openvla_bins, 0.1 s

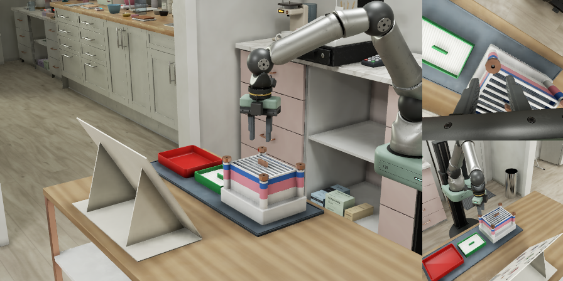R 145 -12 1796, 3 94 33, 93 10 -36, 38. Base. Camera 771, -2 -94 -33

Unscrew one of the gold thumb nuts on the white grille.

130 132 132 128 127 128 88 128 128 128
